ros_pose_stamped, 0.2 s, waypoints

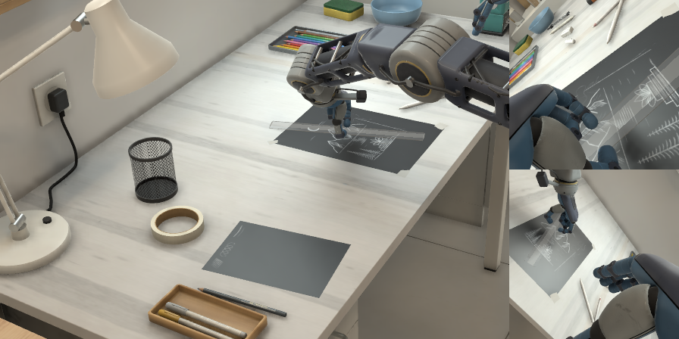R 548 -286 242, 0 0 -100, 100 0 0, 81, tips 13 -10 103, 18 89 104, 3 90 105, -11 90 102. L 818 -177 29, -13 -4 -99, -26 97 0, 15, tips 14 -18 91, 15 -54 91, 5 -38 54, -9 -36 47. Camera 126 1160 876, 48 -70 -52, -85 -53 -7
right_pose: {position: {x: 0.5478, y: -0.2862, z: 0.2424}, orientation: {x: -0.708, y: -0.707, z: 0.001, w: 0.001}}
right_gripper: {position: 0.0806}
right_thumb: {thumb_x: 0.0125, thumb_y: -0.0103, thumb_z: 0.1033}
right_index: {index_x: 0.0178, index_y: 0.0890, index_z: 0.1043}
right_middle: {middle_x: 0.0033, middle_y: 0.0896, middle_z: 0.1053}
right_ring: {ring_x: -0.0106, ring_y: 0.0899, ring_z: 0.1022}
left_pose: {position: {x: 0.8182, y: -0.1767, z: 0.0289}, orientation: {x: 0.132, y: -0.989, z: 0.010, w: 0.069}}
left_gripper: {position: 0.0154}
left_thumb: {thumb_x: 0.0144, thumb_y: -0.0181, thumb_z: 0.0906}
left_index: {index_x: 0.0147, index_y: -0.0544, index_z: 0.0914}
left_middle: {middle_x: 0.0054, middle_y: -0.0378, middle_z: 0.0536}
left_ring: {ring_x: -0.0087, ring_y: -0.0359, ring_z: 0.0472}

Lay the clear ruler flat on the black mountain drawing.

right_pose: {position: {x: 0.5477, y: -0.2862, z: 0.2423}, orientation: {x: -0.708, y: -0.707, z: 0.001, w: 0.001}}
left_pose: {position: {x: 0.8139, y: -0.2003, z: 0.0245}, orientation: {x: 0.143, y: -0.987, z: 0.011, w: 0.070}}
left_gripper: {position: 0.0118}
left_thumb: {thumb_x: 0.0142, thumb_y: -0.0195, thumb_z: 0.0896}
left_index: {index_x: 0.0154, index_y: -0.0501, index_z: 0.0896}
left_middle: {middle_x: 0.0054, middle_y: -0.0378, middle_z: 0.0537}
